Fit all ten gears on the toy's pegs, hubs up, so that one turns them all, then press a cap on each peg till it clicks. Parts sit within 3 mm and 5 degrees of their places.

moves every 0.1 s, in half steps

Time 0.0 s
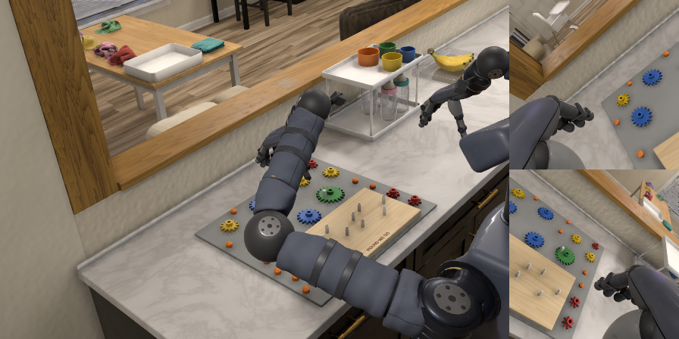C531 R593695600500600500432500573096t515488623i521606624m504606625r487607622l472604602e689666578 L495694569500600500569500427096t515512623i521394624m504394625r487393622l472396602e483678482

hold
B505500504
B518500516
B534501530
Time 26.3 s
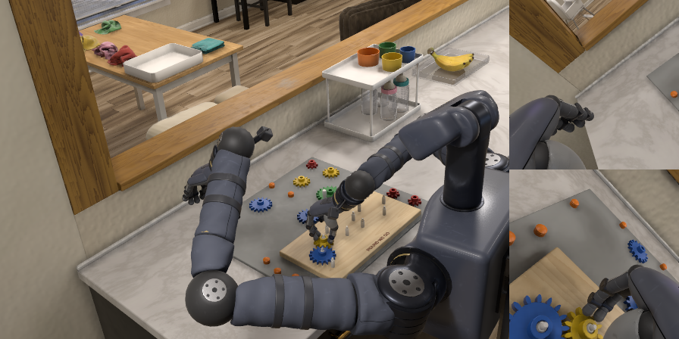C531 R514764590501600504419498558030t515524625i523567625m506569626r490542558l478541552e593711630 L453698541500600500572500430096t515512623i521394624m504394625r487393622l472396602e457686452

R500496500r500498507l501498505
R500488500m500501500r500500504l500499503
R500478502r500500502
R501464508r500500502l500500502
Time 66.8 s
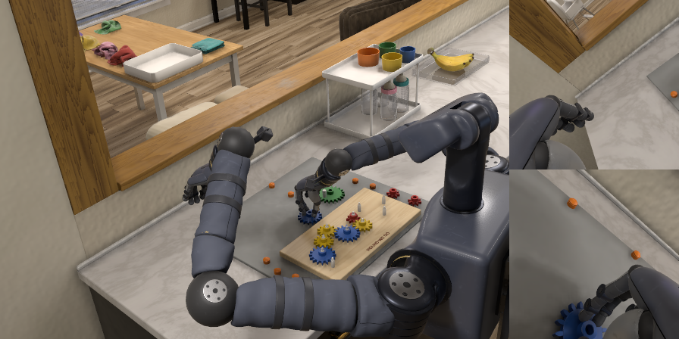C531 R507770628500600500428500569015t515529624i524556626m506560625r490540566l478539560e603711631 L453698541500600500572500430096t515512623i521394624m504394625r487393622l472396602e457686452

Ri499498498l501500497
Rt501512497i499496498m500494498r500500497
R500498500t501512497i499495498m500493497r500500497l501501497
R502488500r500500497
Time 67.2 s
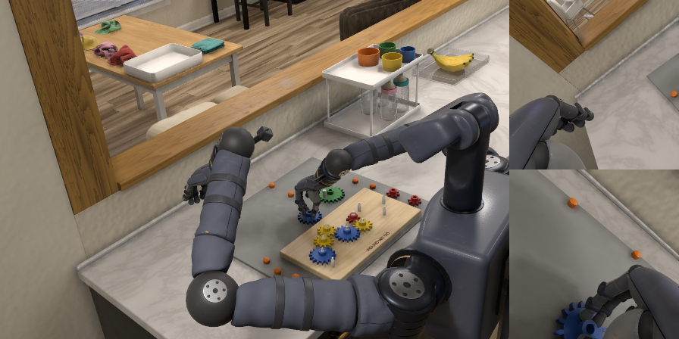C531 R507770628500600500428500569013t515531624i524558625m506559626r490540562l479540556e603711631 L453698541500600500572500430096t515512623i521394624m504394625r487393622l472396602e457686452

R506476501t501513497r500500497l500500498
R525460503500506500500m499492497r500500497l500500498
R549450505500514500500t501513496l500500498
R578450510500522500500r500501497l500501498
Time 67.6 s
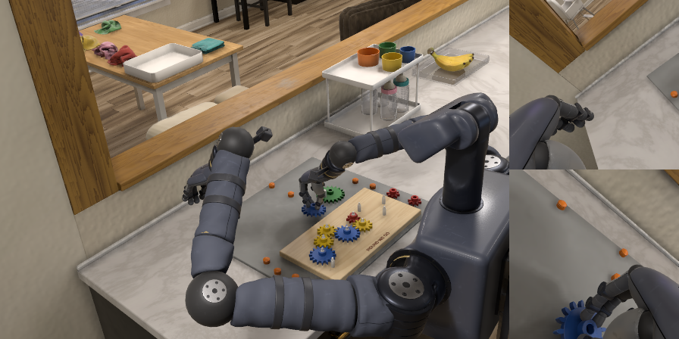C531 R512762629500600500431500573013t515531625i524558625m506559626r490540559l479540553e608708631 L453698541500600500572500430096t515512623i521394624m504394625r487393622l472396602e457686452

R598458511500526500500t501514495i499494498m500491496l500501498
R607466512500528500500t501516495i499493498
R603470512500528500500m500490495r499501499l500501499
R588476510500522500500m499490495
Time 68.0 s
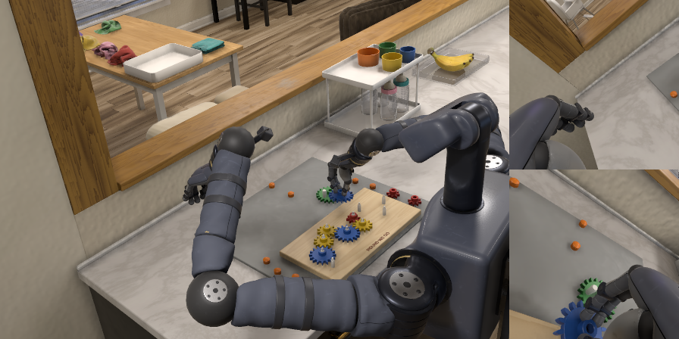C531 R534754631499600500447499585012t515531624i524557625m507559626r490541557l478541551e627705628 L453698541500600500572500430096t515512623i521394624m504394625r487393622l472396602e457686452

R570482509500514498500r500502499
R547488506
R529492504
R514496502
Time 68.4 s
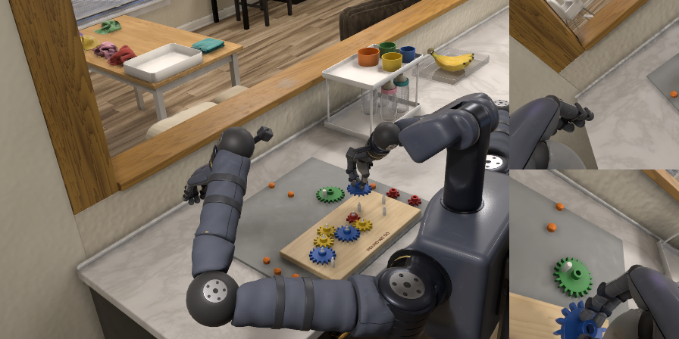C531 R545751632500600500453500588012t515531624i524557625m506559626r490543556l478542551e637704624 L453698541500600500572500430096t515512623i521394624m504394625r487393622l472396602e457686452

hold
hold
hold
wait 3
R497504492
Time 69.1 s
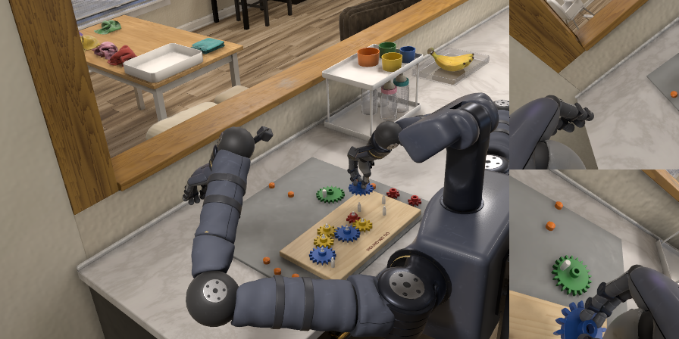C531 R546751632500600500452500588012t515531624i524557625m506559626r490543556l478542551e638704624 L453698541500600500572500430096t515512623i521394624m504394625r487393622l472396602e457686452

R494508483
R492516471502500498500
R489522465
R490524471502500498500
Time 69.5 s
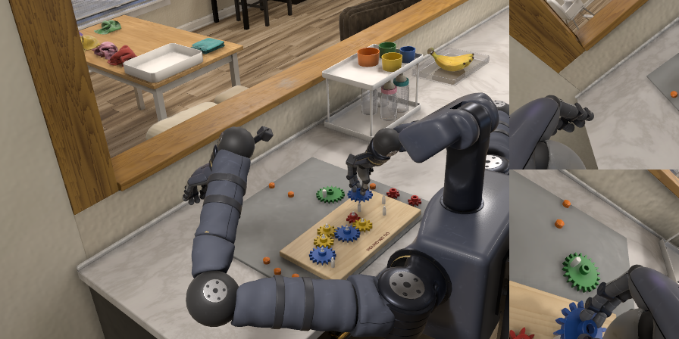C531 R544754627501600501452500588012t515531624i524557625m506559626r490543556l478542551e634705626 L453698541500600500572500430096t515512623i521394624m504394625r487393622l472396602e457686452

R496522484
R499518492
R500516498
R500514500
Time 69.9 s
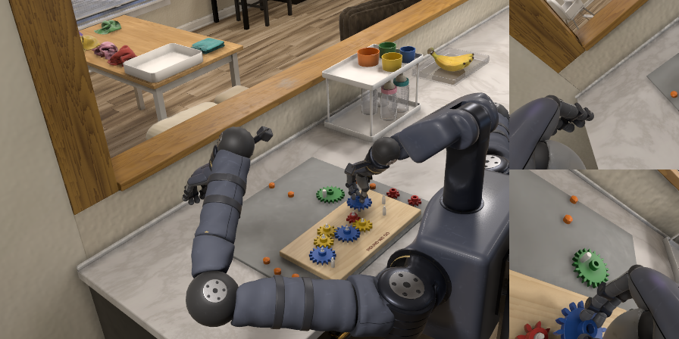C531 R543758625502600501453500588012t515531624i524557625m506559626r490543556l478542551e632706626 L453698541500600500572500430096t515512623i521394624m504394625r487393622l472396602e457686452

R500514500
R500518500
R500522500
R500522500
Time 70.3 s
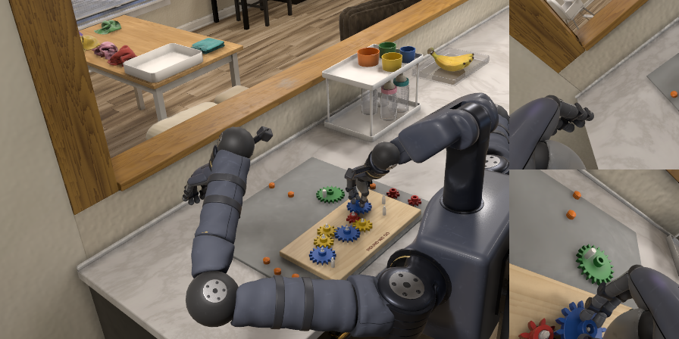C531 R543762625502600501453500588012t515531624i524557625m506559626r490543556l478542551e632707626 L453698541500600500572500430096t515512623i521394624m504394625r487393622l472396602e457686452

R500518500
hold
R500502500
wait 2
R500500500t500508498i499497499m500495498
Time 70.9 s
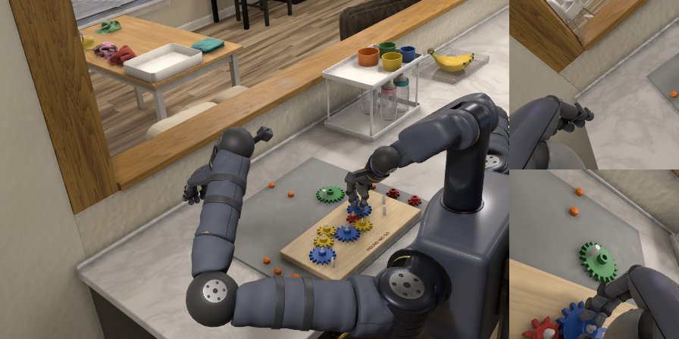C531 R543765625502600501453500588012t515531624i524557625m506559625r490543556l478542551e632708626 L453698541500600500572500430096t515512623i521394624m504394625r487393622l472396602e457686452

R500498500t500499500i500499500m500499500
Rt500499500i500502500m500501500
Rt500498500i500503500m500503500
Rt500497500i500504500m500504500
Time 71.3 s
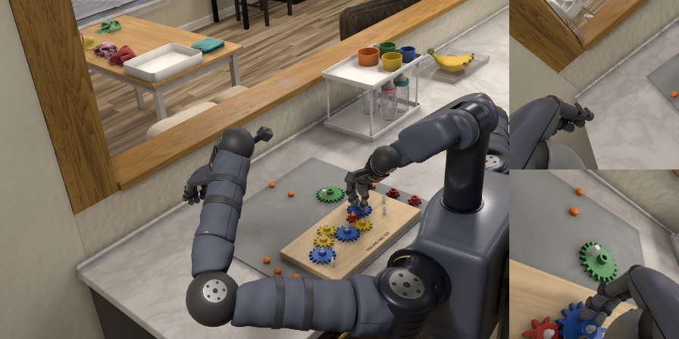C531 R543764625502600501453500588016t515529625i524559625m506561626r490543556l478542551e632708626 L453698541500600500572500430096t515512623i521394624m504394625r487393622l472396602e457686452

Rt500493500i500510500m500509500r500499502l500499501
Rt500493500i500511500m500510500r500497503l500500503
R500498500t500497500r500498506l500499504
R500490500m500503500r500499504l501497504
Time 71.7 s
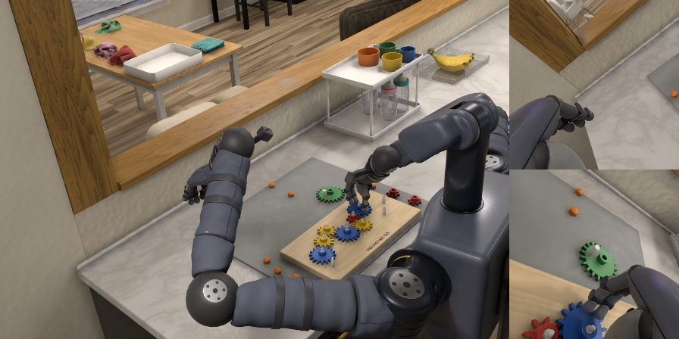C531 R543764625502600501453500588034t515522625i524570625m506571626r490540559l478541554e632708626 L453698541500600500572500430096t515512623i521394624m504394625r487393622l472396602e457686452

R500480500l501498505
R499466504r500500502
R493460511500498500500
R482468529500494500500r500500502l500500501e494486503
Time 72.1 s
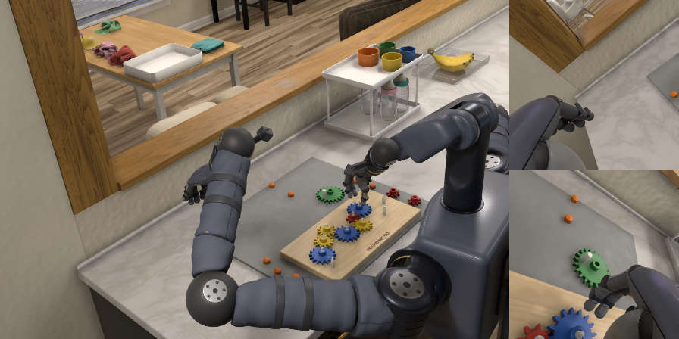C531 R543758626502600501452500588034t515522625i524571625m506572626r490540563l479539559e632706626 L453698541500600500572500430096t515512623i521394624m504394625r487393622l472396602e457686452

R470484548500492500500r500500502l500500501
R461502568498486502500r500500502
R454516579498482502500r500500502
R454520579498480502500
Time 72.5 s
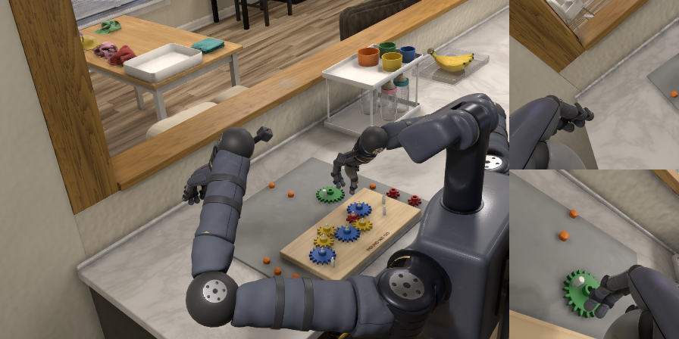C531 R535758639501600500444500583034t515522625i524571625m506572626r490540565l478539559e629706627 L453698541500600500572500430096t515512623i521394624m504394625r487393622l472396602e457686452

R457520570500482502500
R465516557500488502500
R474514544500492502500
R482510531
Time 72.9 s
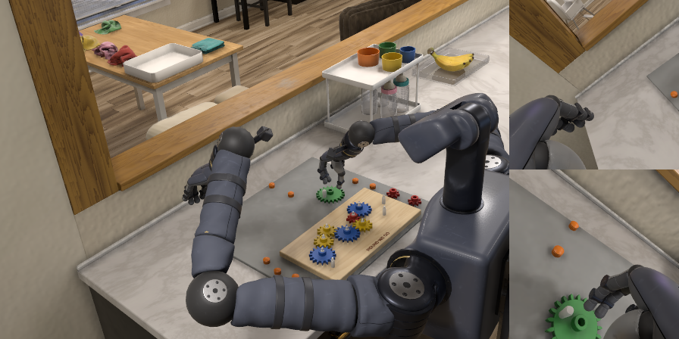C531 R527761652500600500436500577034t515522625i524571625m506572626r490540566l478539560e624707629 L453698541500600500572500430096t515512623i521394624m504394625r487393622l472396602e457686452

R488506518
hold
R500500502
hold
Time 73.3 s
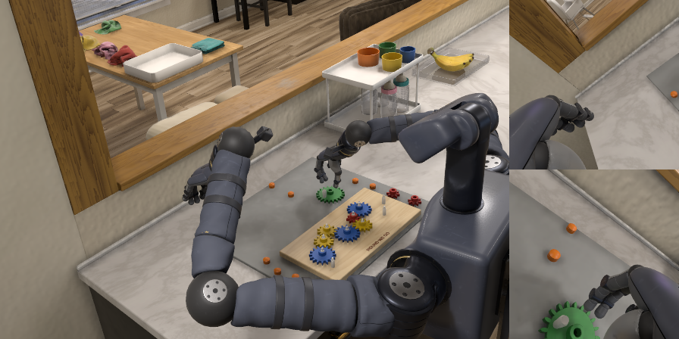C531 R525762654500600500436500577034t515522625i524571625m506572626r490540566l478539560e622707629 L453698541500600500572500430096t515512623i521394624m504394625r487393622l472396602e457686452

hold
R500512500t500505500i500496500m500495500
R500524500t500506500i500495500m500494500
R500530500i500495500m500494500
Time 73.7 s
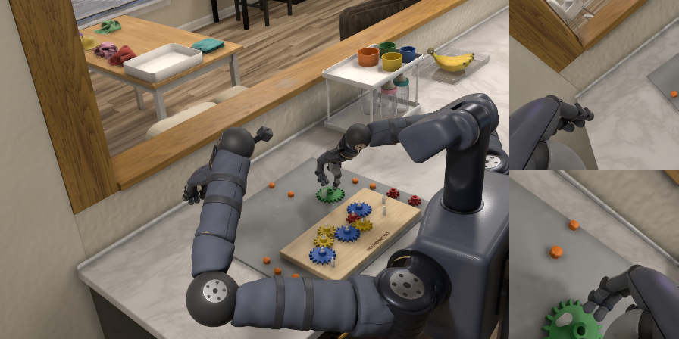C531 R525765655500600500436500577025t515527625i524567625m506567626r490540566l478539560e622708629 L453698541500600500572500430096t515512623i521394624m504394625r487393622l472396602e457686452

R500530500t500505500i500495500m500494500
R502522500t500505500i500495500m500494500
R502514498i500495500m500494499
Rt499500500i500495500m500494499
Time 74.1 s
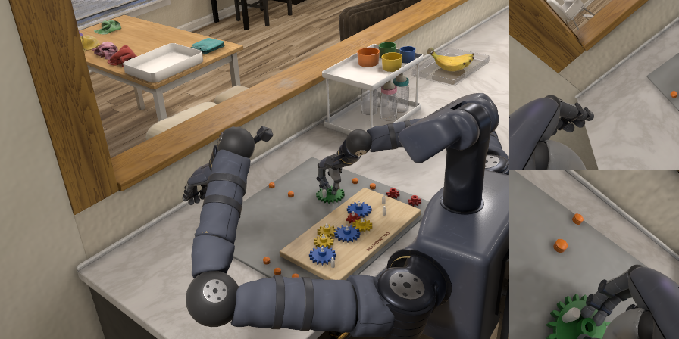C531 R526769654500600500436500577016t515531625i524561626m506561626r490540566l478539560e622709629 L453698541500600500572500430096t515512623i521394624m504394625r487393622l472396602e457686452

Rt500499500i500495500m500499500
R500502500t500506498i499499499m500498499
Rt501513497i499498499m500496498r500500498l500500498
Rt501517495i499496498m500494497r500500497l501500497
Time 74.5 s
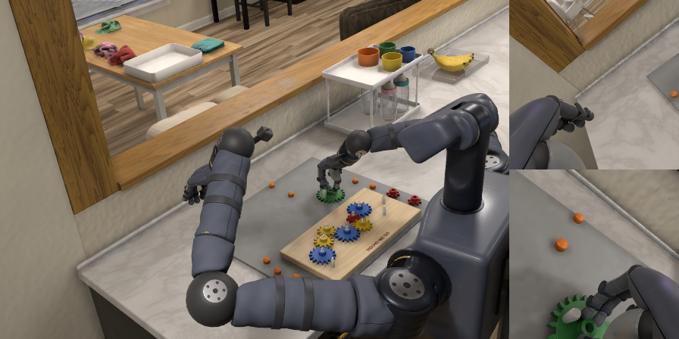C531 R526769654500600500436500577014t515532624i524560625m506560626r490540565l478539558e622710629 L453698541500600500572500430096t515512623i521394624m504394625r487393622l472396602e457686452

Rt501513497
Rr500500497l501501497
Rr500500497
R500498500i499496499l500500498
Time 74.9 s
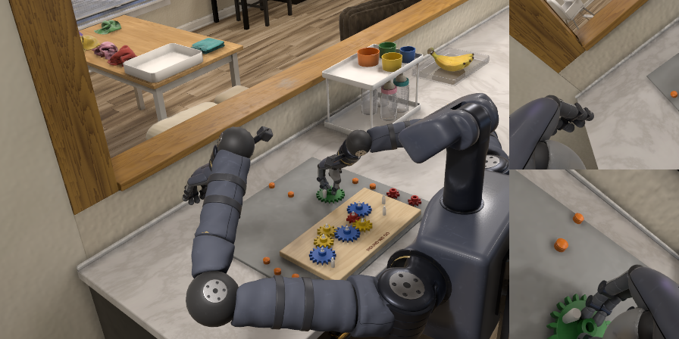C531 R526769654500600500436500577013t515532625i524560625m507561625r491540561l479540555e622710629 L453698541500600500572500430096t515512623i521394624m504394625r487393622l472396602e457686452

R500490500r500500497l500500498
R502480498500498500500
R513466488500494500500r499501497l500501498
R527454476500490500500
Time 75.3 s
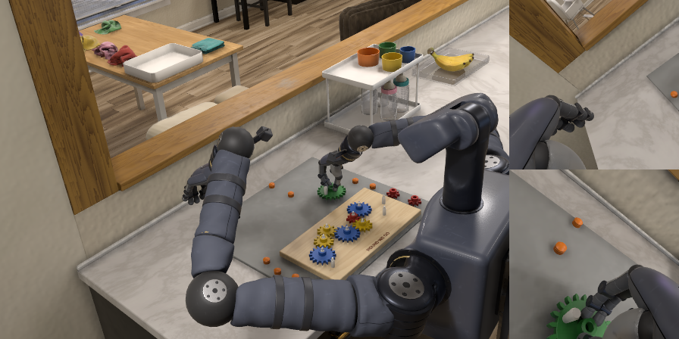C531 R527765653500600500434500575013t516532625i524560625m507561626r490541558l479540553e624708629 L453698541500600500572500430096t515512623i521394624m504394625r487393622l472396602e457686452

R549452461500482500500
R565460447500476500500r500501499l500501499
R572470438500474500500t501512496i499495498
R574472436500472500500t501514495i499494498m499492497r500501499l500501499
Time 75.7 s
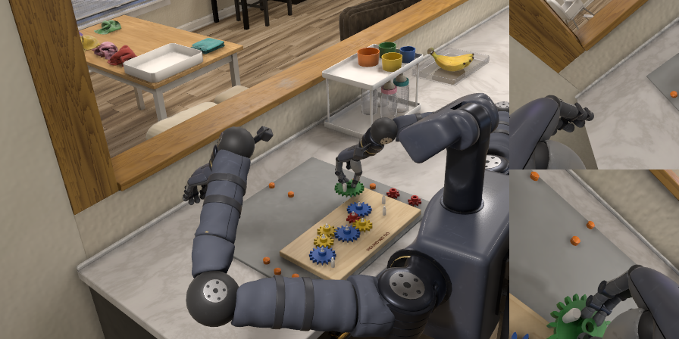C531 R541756641500600501422499562013t516532625i524560625m507561626r490542557l478542552e639705624 L453698541500600500572500430096t515512623i521394624m504394625r487393622l472396602e457686452

R572476438498472500500t501515495r500501499
R567478443498474500500t501516495i499494498m499491496
R556482452498482500500r500501499
R545486462500490498500t501515495
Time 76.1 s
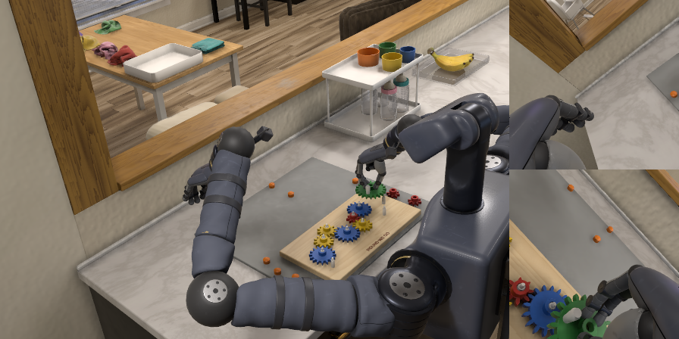C531 R554752630499600500413499549013t516533624i524560625m506561626r490543556l478542551e655702614 L453698541500600500572500430096t515512623i521394624m504394625r487393622l472396602e457686452

R531490474e531500478
R518494483t500510497i499496499m500493498e518504487
R507498493
Rm500493497
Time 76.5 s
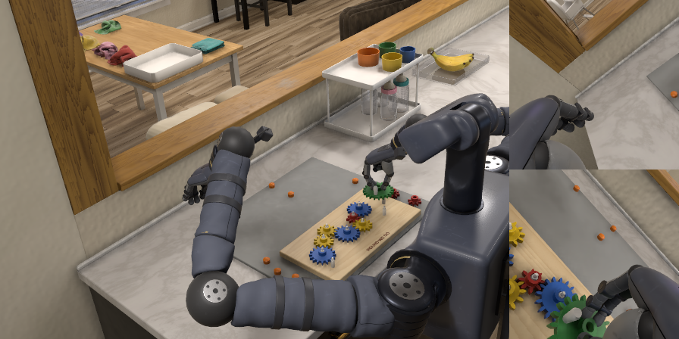C531 R558751627500600500413500548013t516533624i524560625m506561626r490543556l478542551e660702610 L453698541500600500572500430096t515512623i521394624m504394625r487393622l472396602e457686453

hold
hold
R500498500
hold
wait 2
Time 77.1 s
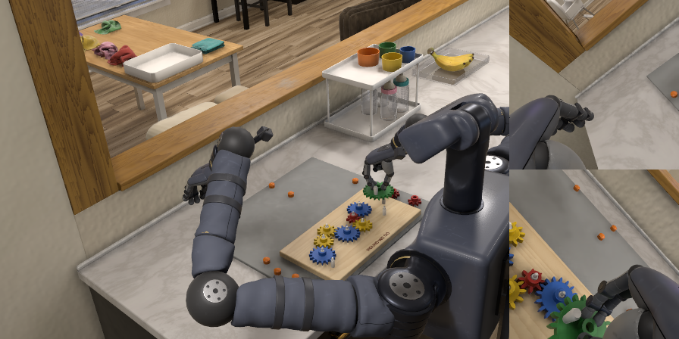C531 R558751627500600500413500548013t516532624i524560625m506561626r490543556l478542551e660702610 L453698541500600500572500430096t515512623i521394624m504394625r487393622l472396602e457686453

R503502492
R505506479500500502500
R511514464
R514520456502502502500
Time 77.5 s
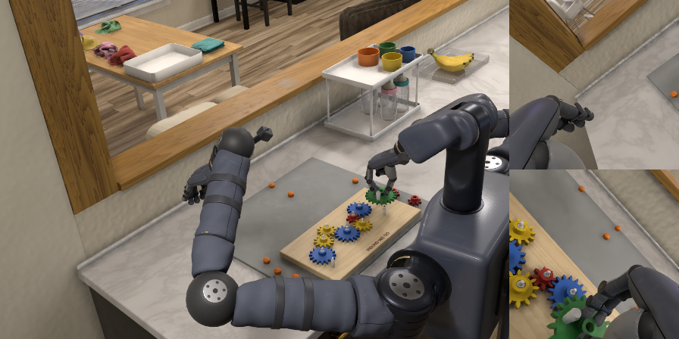C531 R559753622499600501413499549013t516532624i524560625m506561626r490543556l478542551e661702609 L453698541500600500572500430096t515512623i521394624m504394625r487393622l472396602e457686453

R511522462
R505524477502502502500
R503522492
R502516498
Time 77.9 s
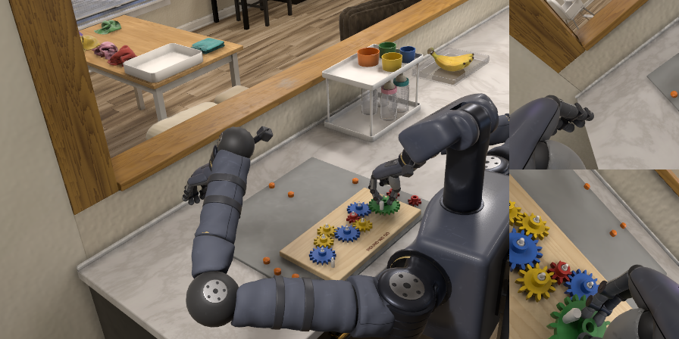C531 R560758618498600502413498550013t516532624i524560625m506561626r490543556l478542551e663701607 L453698541500600500572500430096t515512623i521394624m504394625r487393622l472396602e457686452

R500512500
R500514500
R500520500
R500524498
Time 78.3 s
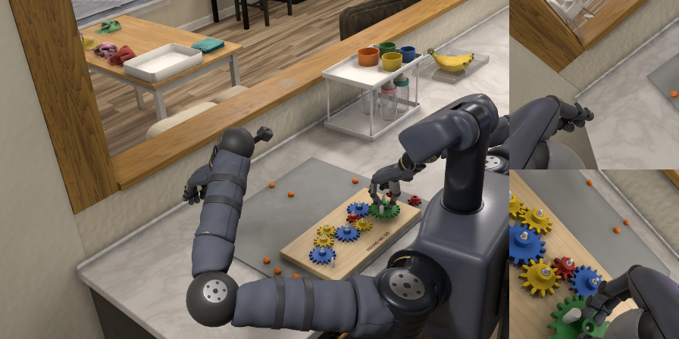C531 R560762618499600502413498550013t516532624i524560625m506561626r490543556l478542551e662701608 L453698541500600500572500430096t515512623i521394624m504394625r487393622l472396602e457686453

R500522500
R500518500
hold
hold
Rt500512496i499495498
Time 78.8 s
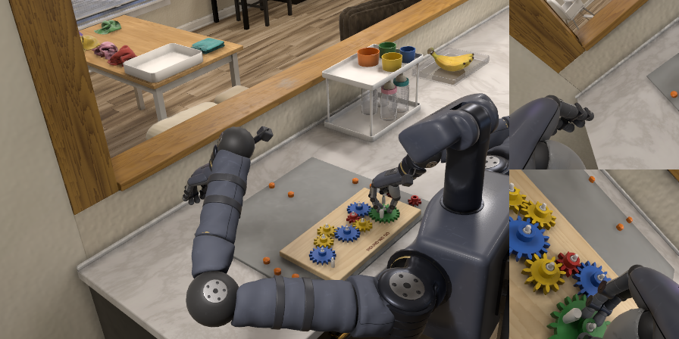C531 R560764618498600502413498550013t515532624i524560625m506561626r490543556l478542551e662701608 L453698541500600500572500430096t515512623i521394624m504394625r487393622l472396602e457686453

Rt500511497i499496498
Rt500508498i499497499m500495498
Rt500503499i500499500m500498499
R500498500t500499500i500501500m500501500
Rt500498500i500502500m500502500
Rt500497500i500503500m500503500
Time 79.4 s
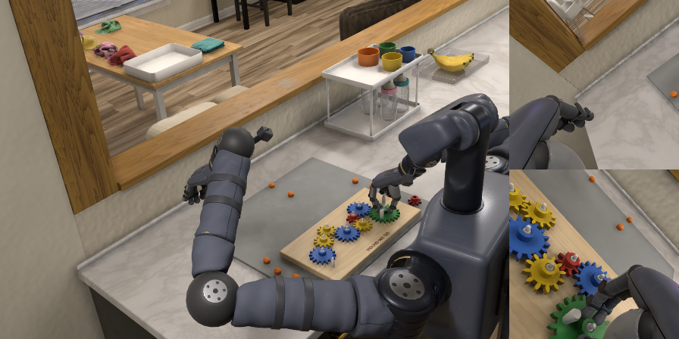C531 R560764618499600502413498550017t515530624i524561625m506562626r490543556l478542551e662701608 L453698541500600500572500430096t515512623i521394624m504394625r487393622l472396602e457686453

Rt500496500i500504500m500504500
Rt500492500i500509500m500509500r500498504l501498503
Rt500494500m500507500r500499503l500499503
R500498500r500498506l500498505
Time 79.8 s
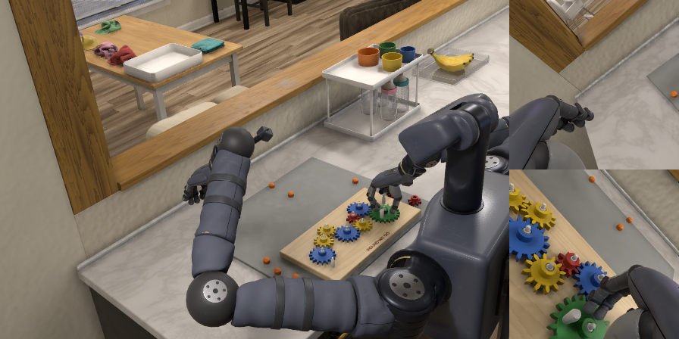C531 R560764618498600502413498550032t515523624i524569625m506570626r490541558l478541553e662701608 L453698541500600500572500430096t515512623i521394624m504394625r487393622l472396602e457686453

R500490500r500499504l500499503
R500478500
R503462504r500500502l501500502
R506450511500502500500r500500502
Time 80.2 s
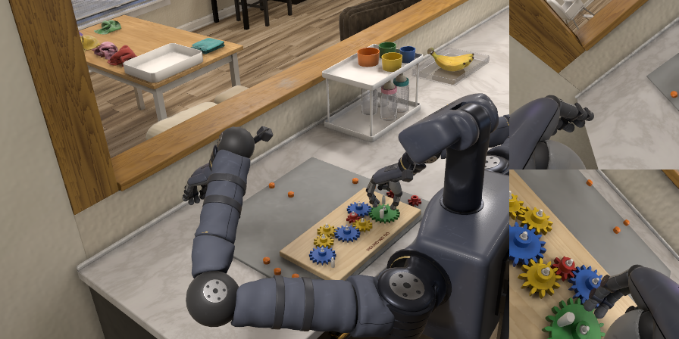C531 R560760618498600502413498550034t515522624i524571625m506571626r490540563l478540557e663701607 L453698541500600500572500430096t515512623i521394624m504394625r487393622l472396602e457686453

R512456527500510500500r500500502e513506490
R516470540498520500500r500500502l500500502
R519484548498530500500r500500502
R519494550498536500500
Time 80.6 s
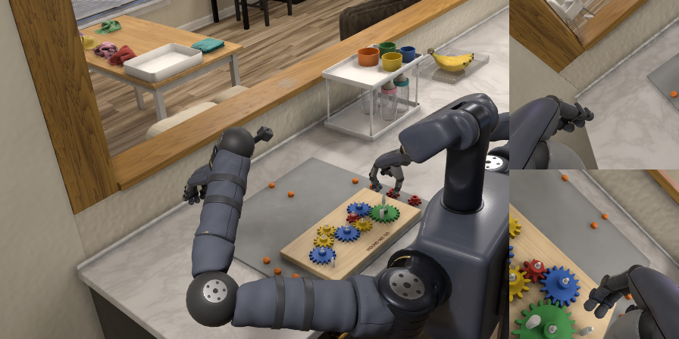C531 R564753625498600501421498561034t515522624i524571625m506571626r490540565l479539559e665702606 L453698541500600500572500430096t515512623i521394624m504394625r487393622l472396602e457686452

R519500550500536500500
R519506548500536498500
R518512546500536498500
R518518546500536500500
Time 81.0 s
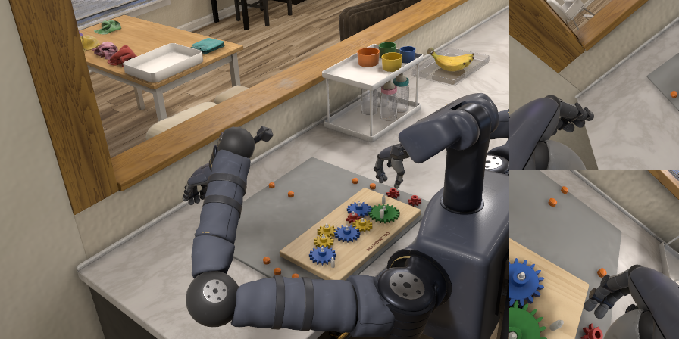C531 R568754636499600501440499580034t515522624i524571625m506571626r490540566l478539559e664702607 L453698541500600500572500430096t515512623i521394624m504394625r487393622l472396602e457686452

R516526542500536500500
R516530540498536498500
R515534536498530498500
R512534531500522500500
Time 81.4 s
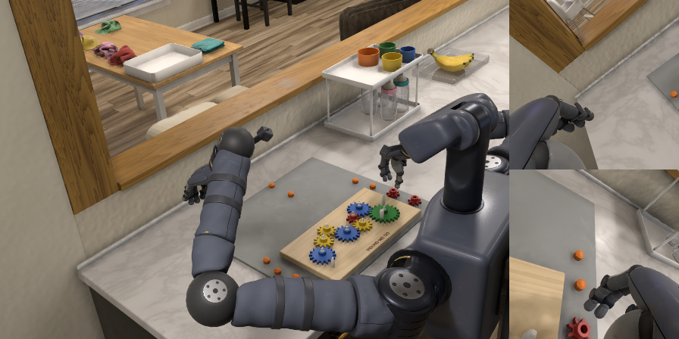C531 R571760645500600500462500592034t515522624i524571625m506571626r490540566l478539559e661702609 L453698541500600500572500430096t515512623i521394624m504394625r487393622l472396602e457686452

R509526521502512500500
R506518511
R503508506500500500500
R500502502
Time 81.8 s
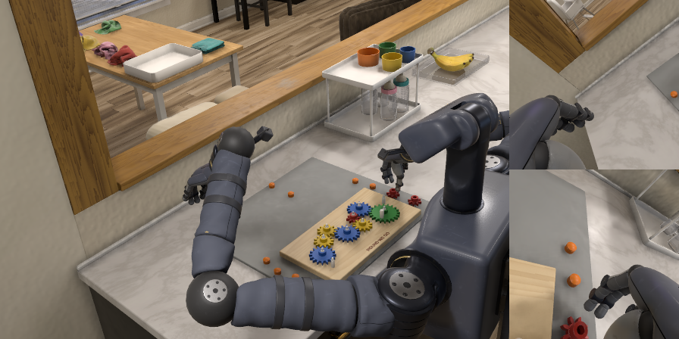C531 R573764648500600500467500594034t515522624i524571625m506571626r490540566l478539559e660702610 L453698541500600500572500430096t515512623i521394624m504394625r487393622l472396602e457686452

hold
hold
R500508498t500505500i500496500m500494499
R500516498
R500520500t500505500i500496500m500494500
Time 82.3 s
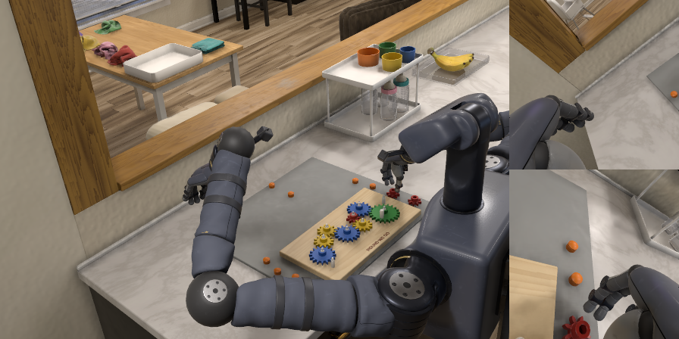C531 R572766648500600500467500594027t515526624i524568625m506567625r490540566l478539559e659702610 L453698541500600500572500430096t515512623i521394624m504394625r487393622l472396602e457686452

R500520500t500504500i500496500m500495500
R500516500t500504500i500496500m500495500
R500510500t500504500i500495500m500495500
Rt500504500i500495500m500495500
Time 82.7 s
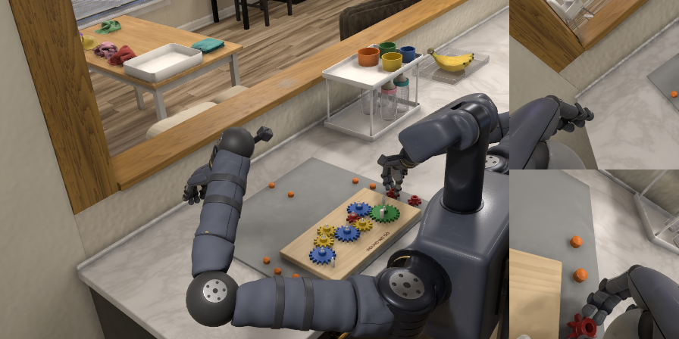C531 R572769648500600500467500594017t515530625i524563625m506561625r490540566l478539559e659702611 L453698541500600500572500430096t515512623i521394624m504394625r487393622l472396602e457686452

Rt500499500i500495500m500501500
Ri500495500
Rt500503499i499500500m500498499
Rt500509498i499498499m500495499r500500499l500500499
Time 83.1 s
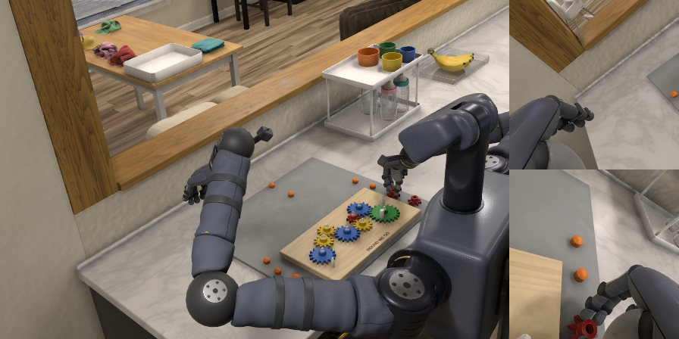C531 R572770648500600500467500594016t515529625i524559626m507561625r490540566l478539559e659702611 L453698541500600500572500430096t515512623i521394624m504394625r487393622l472396602e457686452

Rt501511497i499497498m500494498r500500497l501500497
Rt501511497i499495498m499494498
Rt501512497m499493497r500500497l501500497
R500498500r500500497
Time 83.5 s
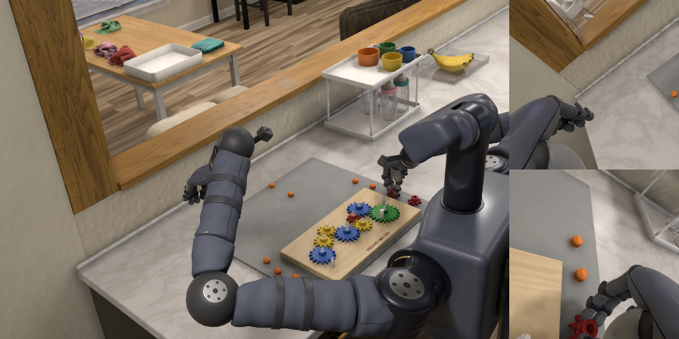C531 R572770648500600500467500594013t515532624i523559625m506560625r490540563l479540556e659702611 L453698541500600500572500430096t515512623i521394624m504394625r487393622l472396602e457686452

R500490500t500512497r500500497l500500498
R500480498500502500500m500493497r500500497l500500498
R495462493500510500500r500500497l500501498
R490448483500518500500t500513496i499495498l500501498
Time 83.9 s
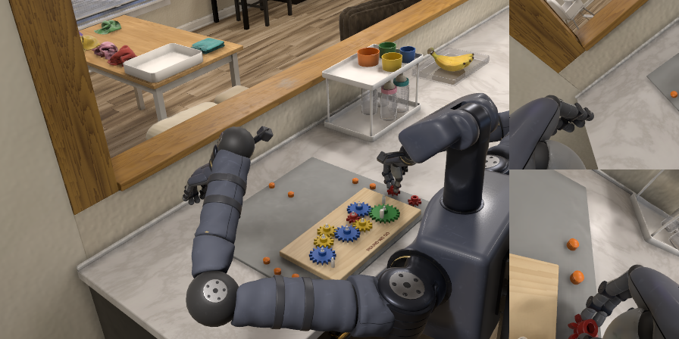C531 R572765647500600500470500595013t515532624i523559625m506560625r491540559l479540554e659702611 L453698541500600500572500430096t515512623i521394624m504394625r487393622l472396602e457686452

R481444466500526500500m499492497r500501498l500501498
R474450455500530500500t500514496
R472458455500528500500t501515495i499494498m500491496l500501499
R477466461500520498500m500491496r499501499l500501499
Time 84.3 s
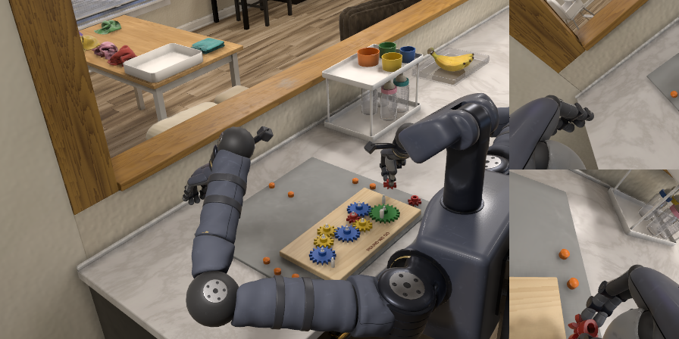C531 R567755639499600500489500599012t515532624i523558624m506560625r491541557l478541552e652703616 L453698541500600500572500430096t515512623i521394624m504394625r487393622l472396602e457686452

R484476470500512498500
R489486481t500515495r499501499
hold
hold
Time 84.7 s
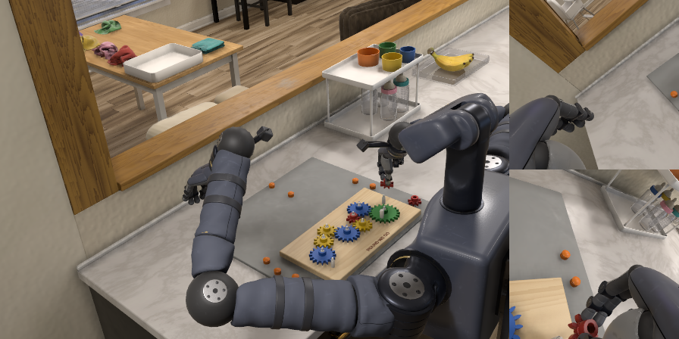C531 R565751635500600500495500600012t515532624i523558625m506560625r490542556l478542551e647703620 L453698541500600500572500430096t515512623i521394624m504394625r487393622l472396602e457686452

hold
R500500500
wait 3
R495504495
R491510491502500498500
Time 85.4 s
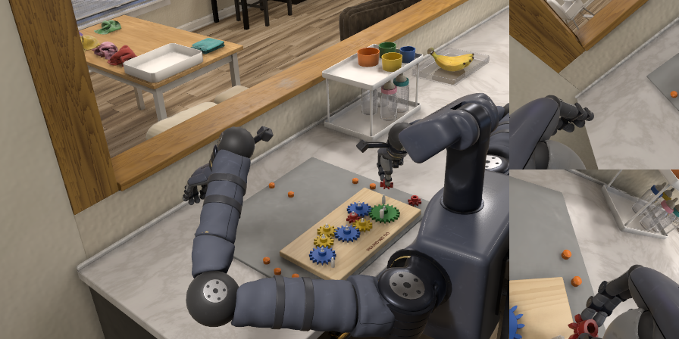C531 R564752634500600500494500600012t515532624i523558625m506560625r490542556l478542551e646703620 L453698541500600500572500430096t515512623i521394624m504394625r487393622l472396602e457686452

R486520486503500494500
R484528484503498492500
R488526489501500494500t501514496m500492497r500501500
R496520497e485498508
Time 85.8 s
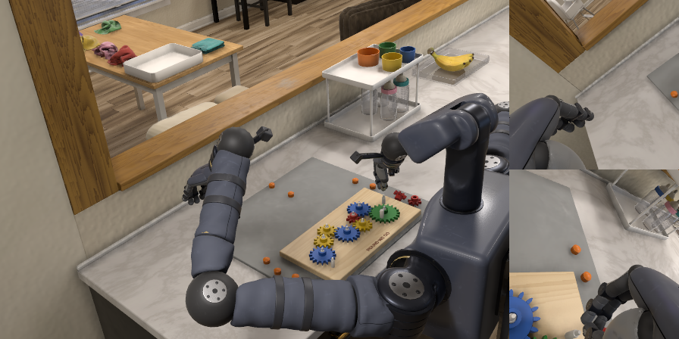C531 R562757632505600502494498600000t515544621i522554623m506553623r490542556l478542551e640705623 L453698541500600500572500430096t515512623i521394624m504394625r487393622l472396602e457686452

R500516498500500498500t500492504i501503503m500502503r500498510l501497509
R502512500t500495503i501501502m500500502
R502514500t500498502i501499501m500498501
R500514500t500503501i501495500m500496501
